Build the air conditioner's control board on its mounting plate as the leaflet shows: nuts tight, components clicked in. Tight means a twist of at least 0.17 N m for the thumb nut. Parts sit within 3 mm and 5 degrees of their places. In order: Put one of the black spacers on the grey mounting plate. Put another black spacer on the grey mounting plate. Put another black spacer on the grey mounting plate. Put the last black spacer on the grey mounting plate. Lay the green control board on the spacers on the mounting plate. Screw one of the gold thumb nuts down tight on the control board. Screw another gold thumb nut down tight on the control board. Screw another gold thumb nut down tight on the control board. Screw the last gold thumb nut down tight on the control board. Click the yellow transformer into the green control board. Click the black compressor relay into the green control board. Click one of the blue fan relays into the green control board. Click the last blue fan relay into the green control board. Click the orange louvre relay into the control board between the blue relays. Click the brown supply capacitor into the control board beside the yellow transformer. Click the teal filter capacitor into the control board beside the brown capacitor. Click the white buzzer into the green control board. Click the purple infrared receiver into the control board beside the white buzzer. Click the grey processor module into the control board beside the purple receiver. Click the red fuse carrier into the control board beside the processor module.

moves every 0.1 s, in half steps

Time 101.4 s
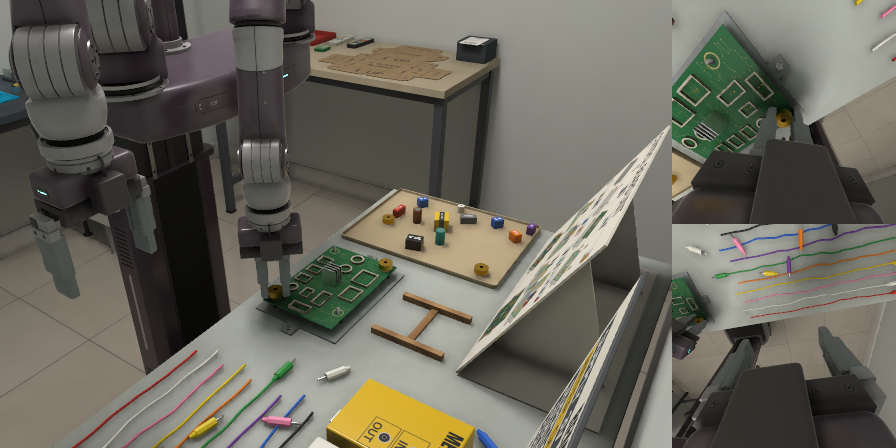C530 R436594389500600500443500418094e429480429 L474645447500600500400500500023e475524476

L500498503500618500500
L500498503500618500500
L500498503500618500500
L500498503500618500500
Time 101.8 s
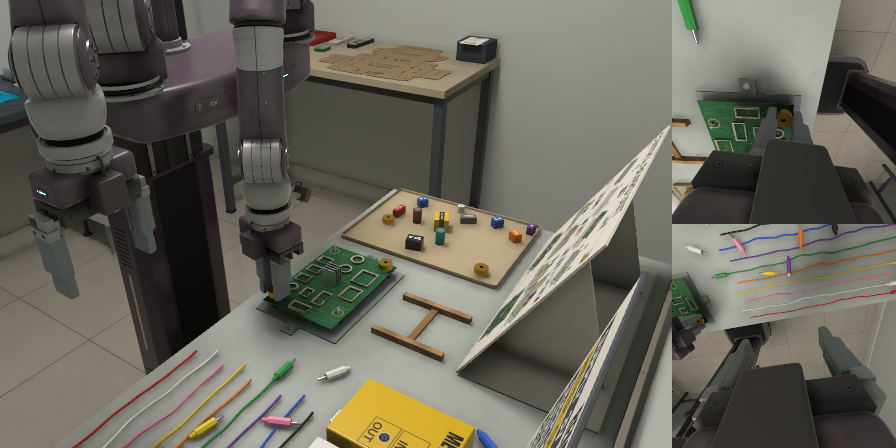C530 R436594389500600500443500418094e429480429 L474645447500600500436500576023e475524476

L500498503499618498500
L500498503499620498500
L500498503500620500500
L500498503500618500500
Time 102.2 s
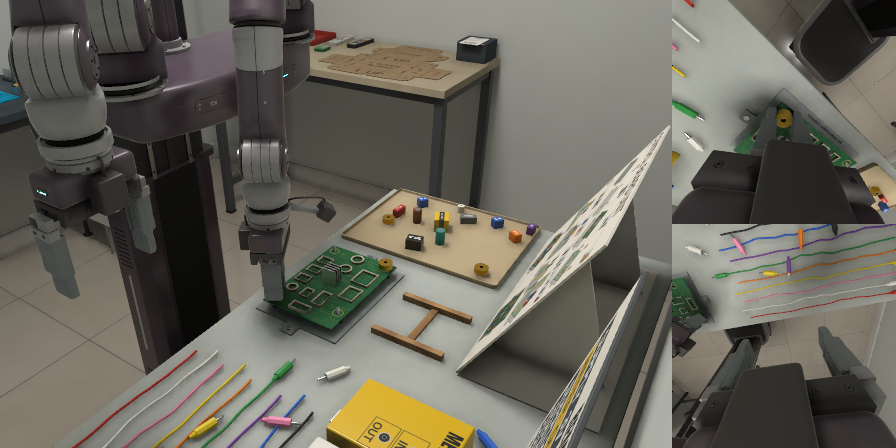C530 R436594389500600500443500418094e429480429 L474645447500600500507500600023e475524476

L500498503500618500500
L500498503500618500500
L500498503500616500500
L500498500498598501500
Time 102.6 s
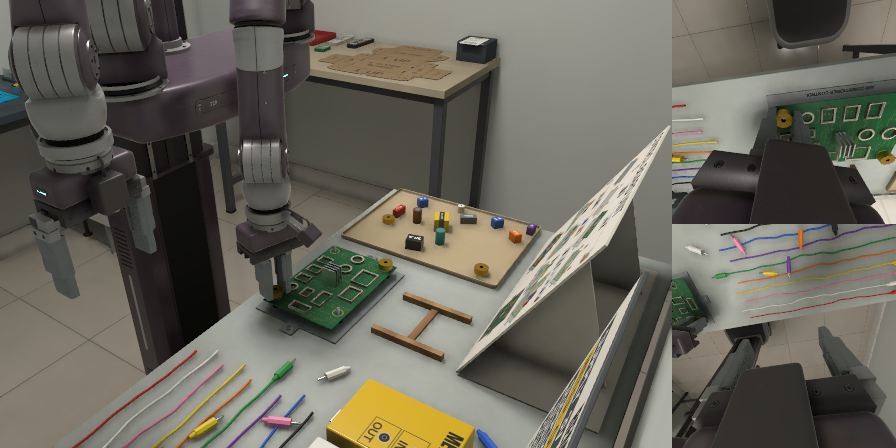C530 R436594389500600500443500418094e429480429 L474645447500600501586500550023e475524476

L500498500498576501500
L500498500500544500500
hold
hold
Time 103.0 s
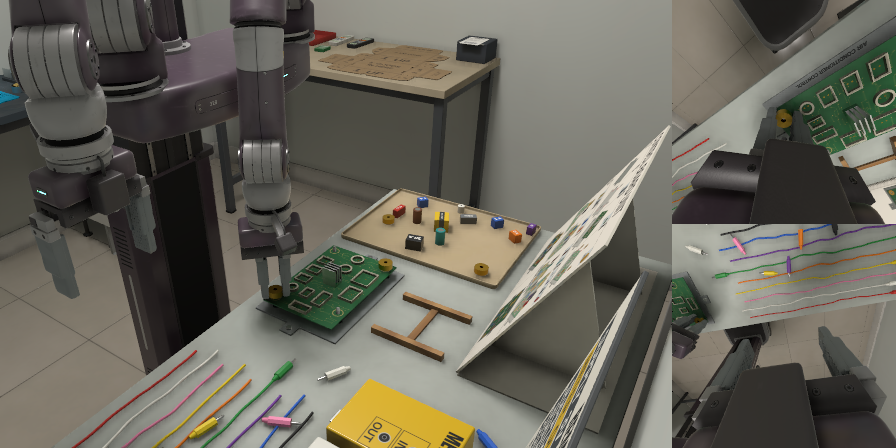C530 R436594389500600500443500418094e429480429 L474645447500600501599500517023e475524476

L498498501497480500510
L498498501497456500500
L500498503500428500500
L500498503500404500500
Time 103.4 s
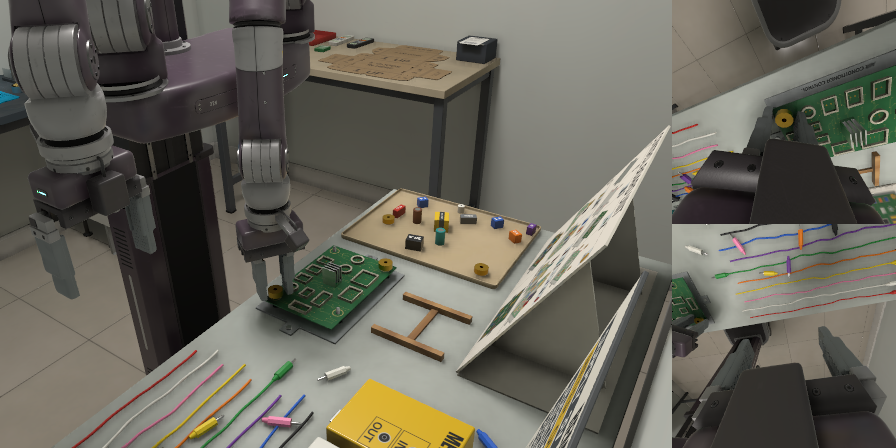C530 R436594389500600500443500418094e429480429 L474645447500600500589500545033e475524476

L500498503500388500500
L500498503500382500500
L500498503500380500500
L500498503500380500500
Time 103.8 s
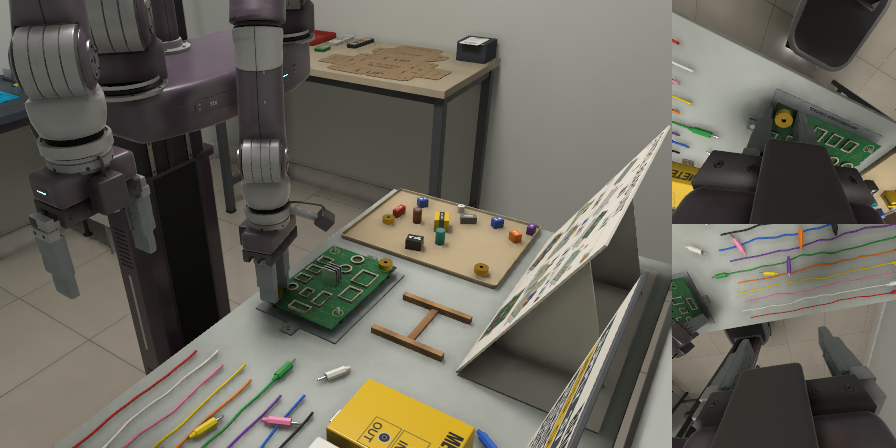C530 R436594389500600500443500418094e429480429 L474645447500600500536500593033e475524477

L500498503500378500500
L501498502500380500500
L501498502498380501500
L500500503498380501500
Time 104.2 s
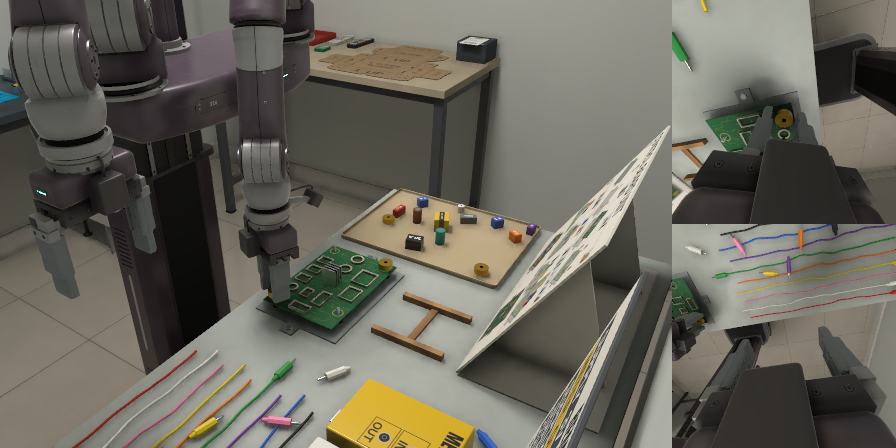C530 R436594389500600500443500418094e429480429 L474645447500600500449500586033e475524477

L500500503500380500500
L500498503500378500500
L498498501500380500500
Re499502498 L500498503501380502500e500498493
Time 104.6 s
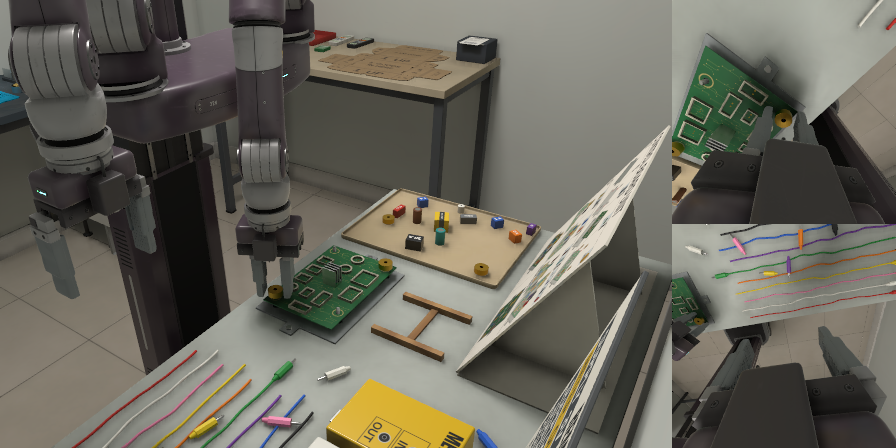C530 R436594389500600500443500418094e429480429 L474645447500600500401501514033e475524477

L500498503501380502500
L500498503500380500500
L500498503500380500500
L500498503498378501500
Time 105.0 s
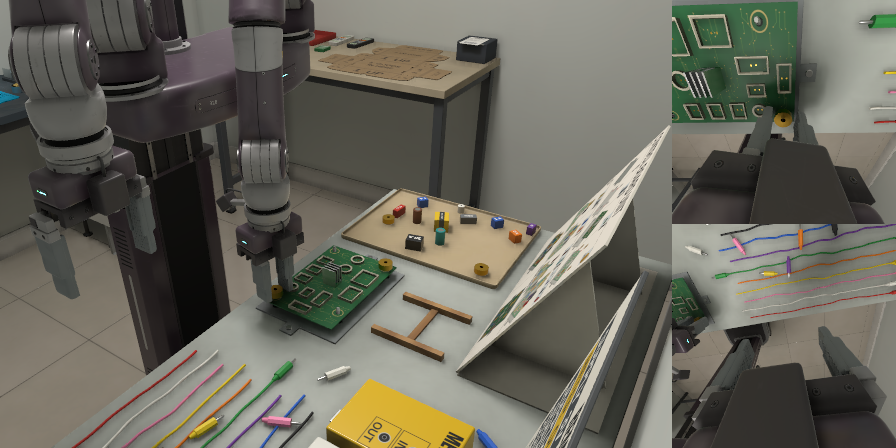C530 R436594389500600500443500418094e429480429 L474645447500600501427501432033e475524476

L500498503498378501500
L500498503500380500500
L501498502500380500500
L501500502500380500500
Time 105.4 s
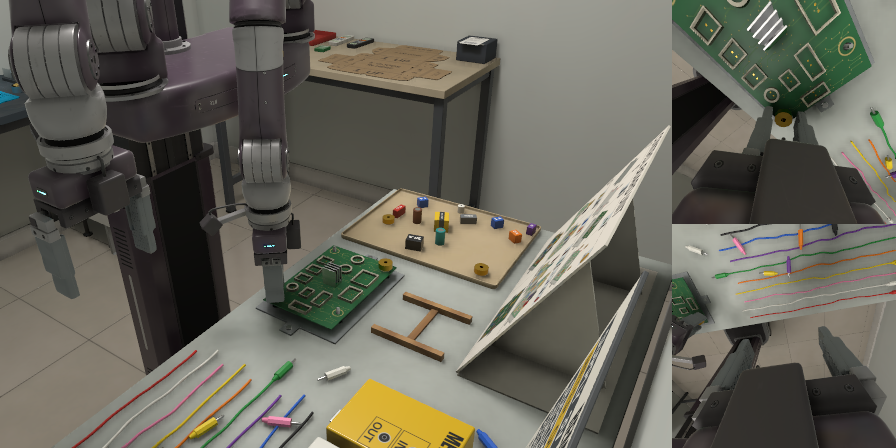C530 R436594389500600500443500418094e429480429 L474645447500600500518500402033e475524476

L500500503500380500500
L500498503500382500500
L500498503500398500500
L500498503500422500500
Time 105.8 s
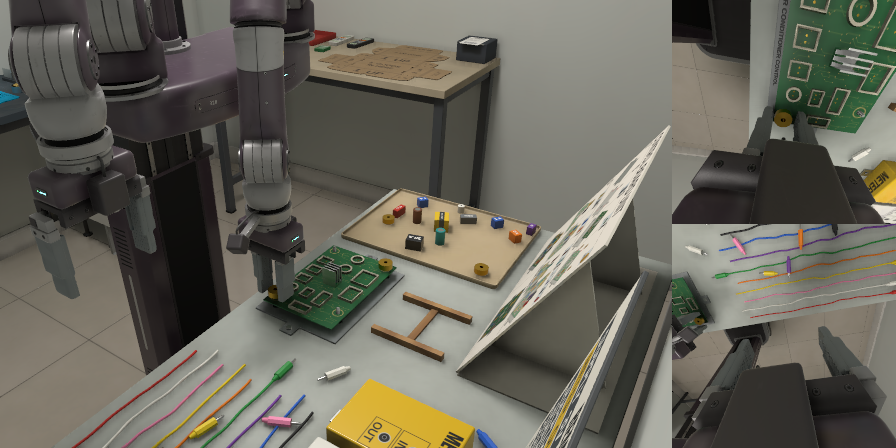C530 R436594389500600500443500418094e429480429 L474645447500600500585500448033e475524476

L500498503500456500500
hold
hold
hold
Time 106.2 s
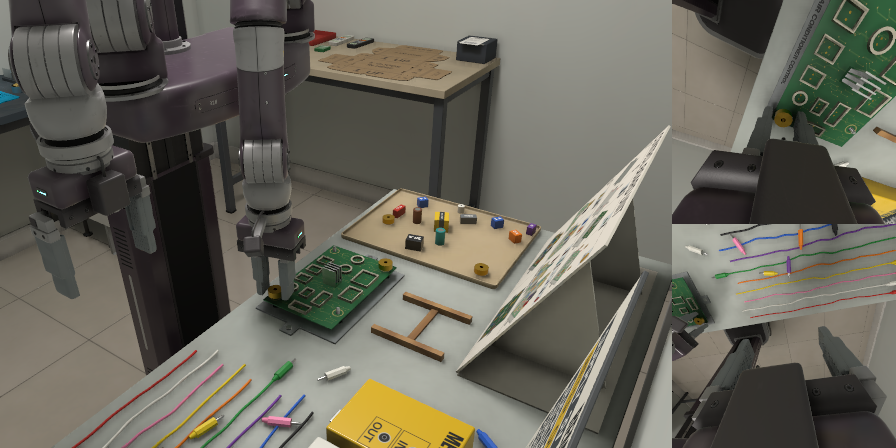C530 R436594389500600500443500418094e429480429 L474645447500600501594501465033e475524476

L500498503499530498486
L500498503499562498500
L498498501500588500500
L498498501500606500500
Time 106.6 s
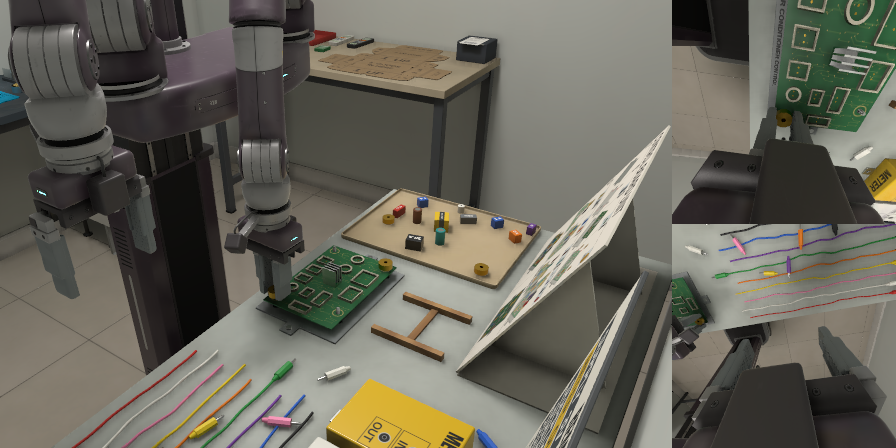C530 R436594389500600500443500418094e429480429 L474645447500600500573500432023e475524476

L498498501500616500500
L498498501500618500500
L498498501500618500500
L498498501500618500500
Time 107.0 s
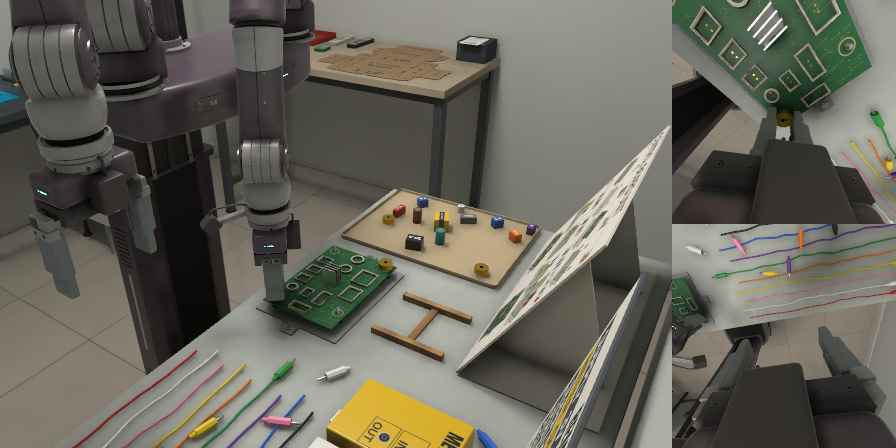C530 R436594389500600500443500418094e429480429 L474645447500600500496500400023e475524476

L498498501500618500500
L498498501500618500500
L498498501500618500500
L498498501500618500500
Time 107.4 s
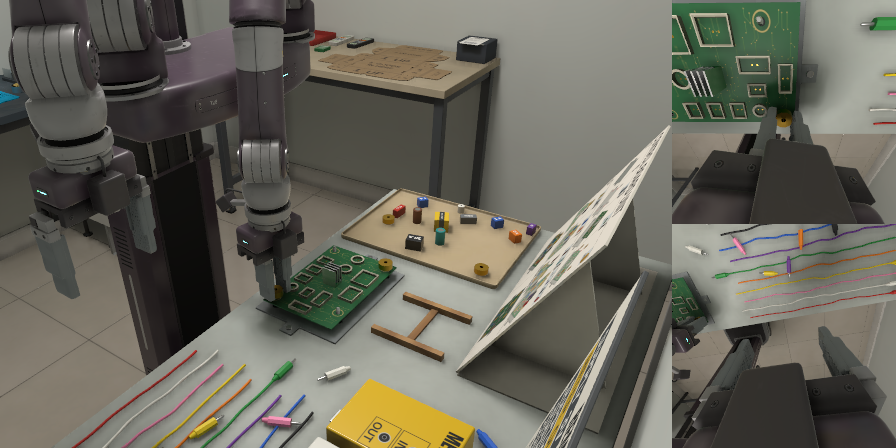C530 R436594389500600500443500418094e429480429 L474645447500600500421500439023e475524476

L498498501500618500500
L498500501500618500500
L500500503500618500500
L500500503500616500500
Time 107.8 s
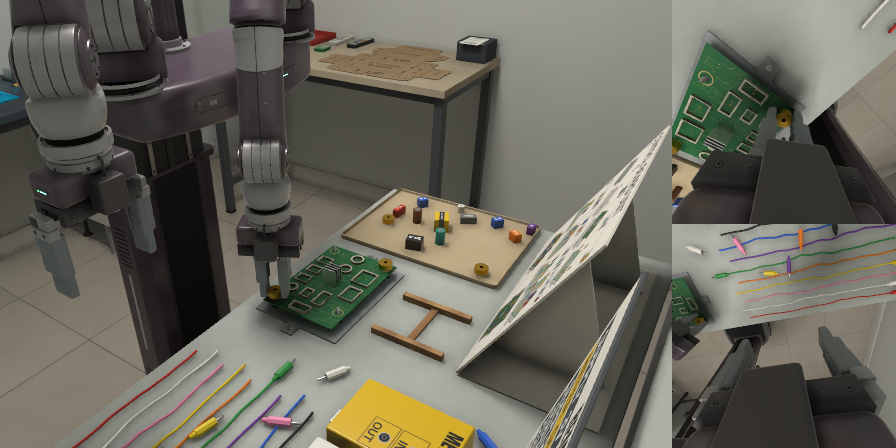C530 R436594389500600500443500418094e429480429 L474645447500600500402500522023e475524476

L500500503500616500500
L500500503500618500500
L500500503500618500500
L500500503500618500500
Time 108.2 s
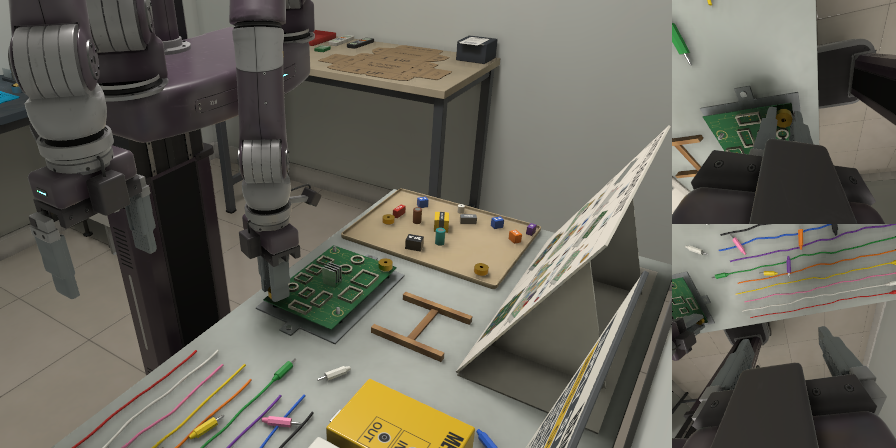C530 R436594389500600500443500418094e429480429 L474645447500600500453500588023e475524476

L500500503500618500500
L500500503500618500500
L500500503500618500500
L500500503498618501500
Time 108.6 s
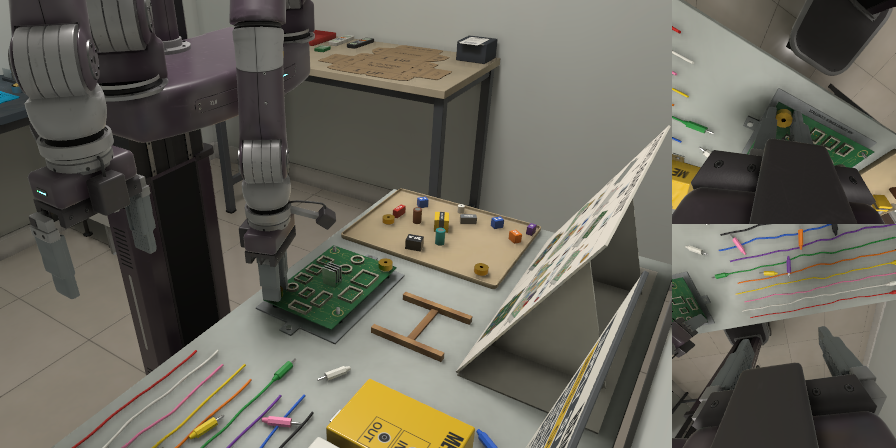C530 R436594389500600500443500418094e429480429 L474645447500600500538500593023e475524476

L500500503498618501500
L500500503499614498500
L500500503499598498500
L500500503500576500500
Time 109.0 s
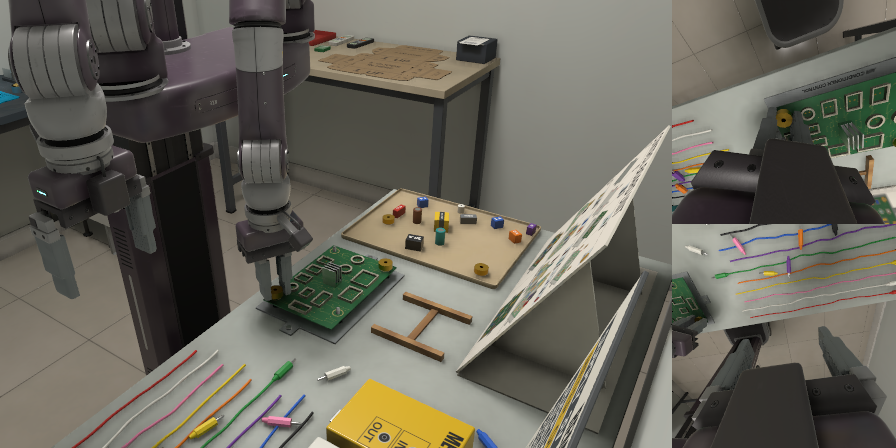C530 R436594389500600500443500418094e429480429 L474645447500600500593500536023e475524476

L500500503500544500500
hold
hold
hold
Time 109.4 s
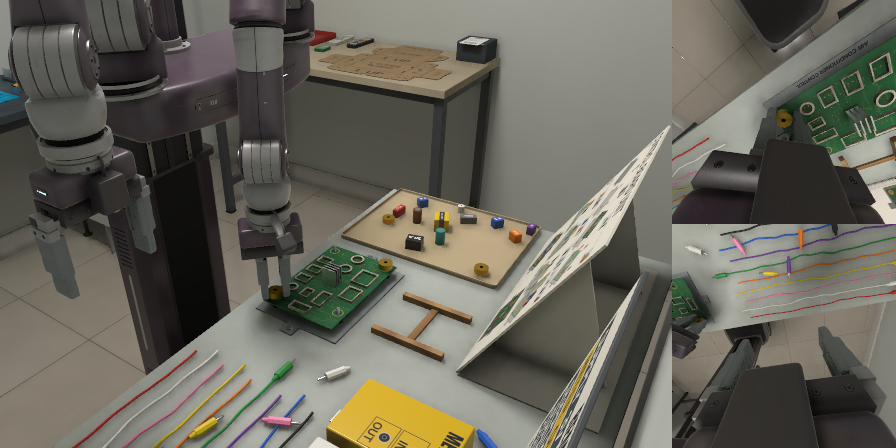C530 R436594389500600500443500418094e429480429 L474645447500600500599500517023e475524476

L500498503500480500510
L500498503500456500500
L500498500498426501500
L500498500498402501500
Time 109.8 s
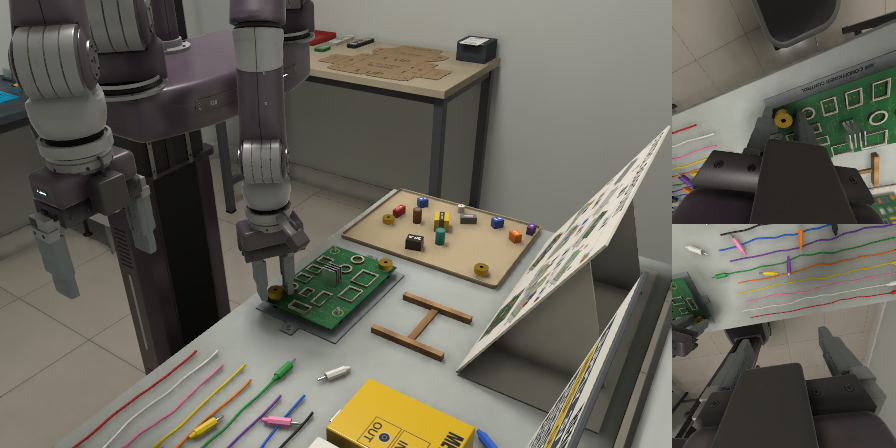C530 R436594389500600500443500418094e429480429 L474645447500600500589500546033e475524476

L500498503500388500500
L500498503500382500500
L498498501500380500500
L498498501500380500500
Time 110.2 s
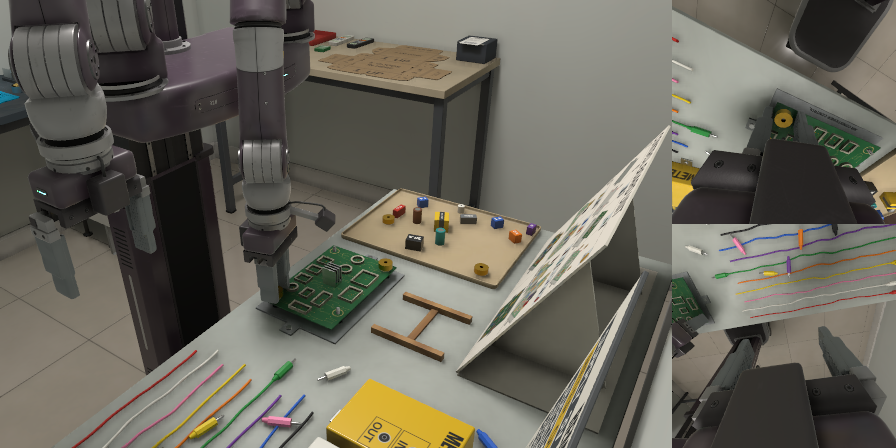C530 R436594389500600500443500418094e429480429 L474645447500600500524500597033e475524477

L500498503500380500500
L500498503500380500500
L500498503500380500500
L500498503500378500500
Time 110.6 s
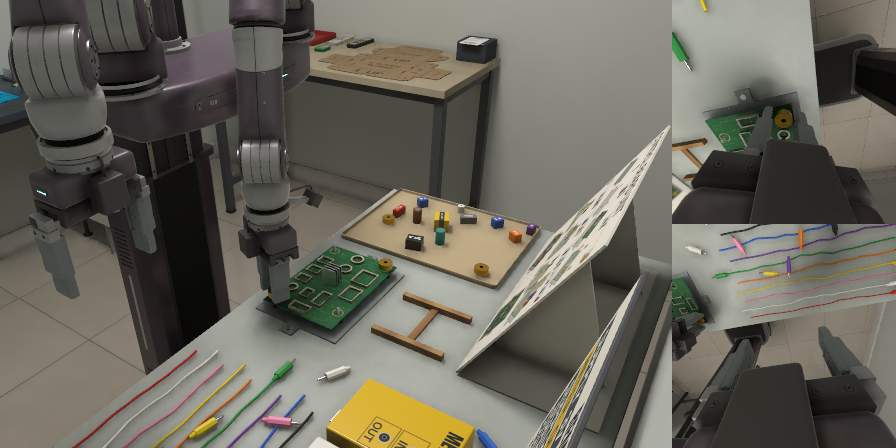C530 R436594389500600500443500418094e429480429 L474645447500600500440500580033e475524477

L500498503498378501500
Re499502498 L500498503498380501500e500498493
L500498503501380502500
L501498502501380502500
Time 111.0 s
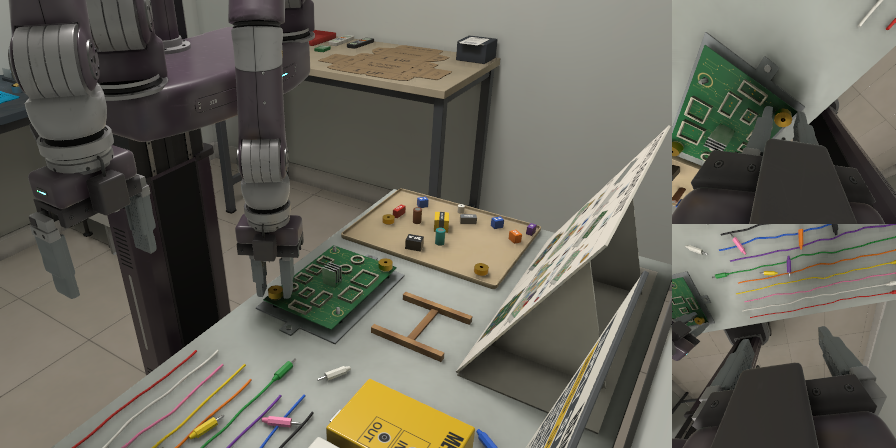C530 R436594389500600500443500418094e429480429 L474645447500600500400500502033e475524476

L501498502500380500500
L500498503500380500500
L498498501500378500500
L500498503500378500500
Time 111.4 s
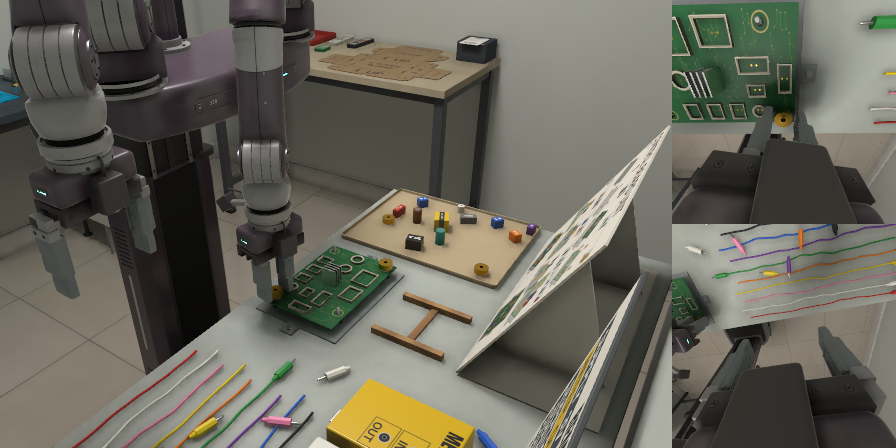C530 R436594389500600500443500418094e429480429 L474645447500600501435501424033e475524476

L500498503500378500500
L500498503498380501500
L500498503498380501500
L500498503500380500500
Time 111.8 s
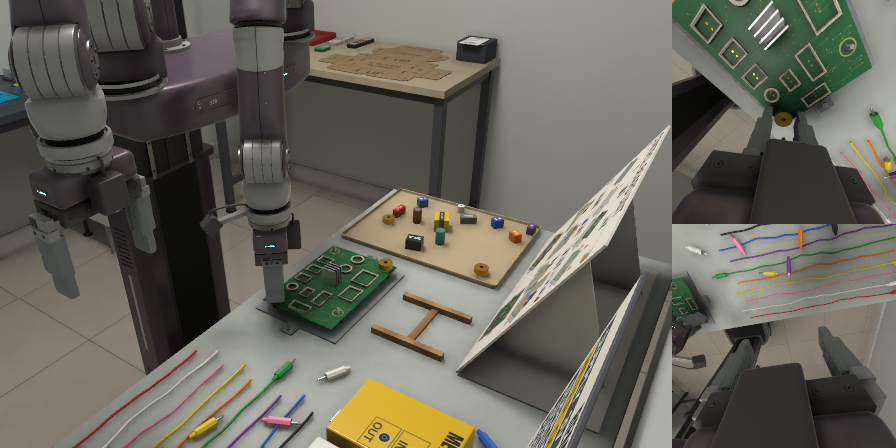C530 R436594389500600500443500418094e429480429 L474645447500600500519500402033e475524476

L500498503500380500500
L500498503500384500500
L500498503500400500500
L501498502500422500500
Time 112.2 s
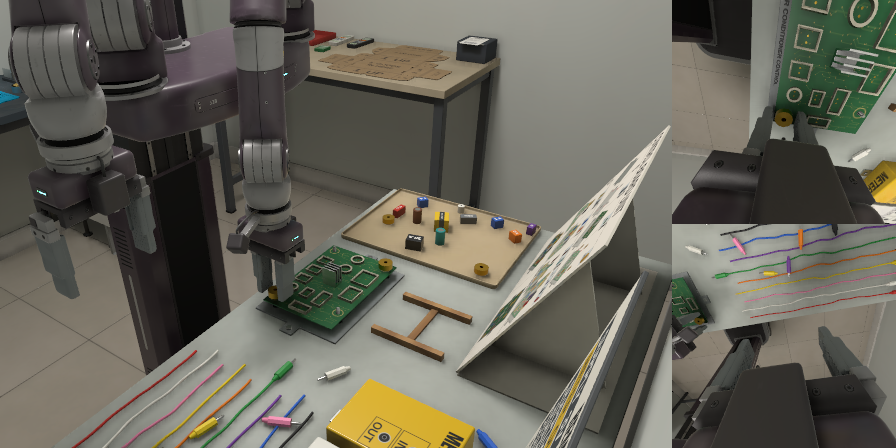C530 R436594389500600500443500418094e429480429 L474645447500600500585500448033e475524476

L501498502500456500500
L500498503500484500500
hold
hold
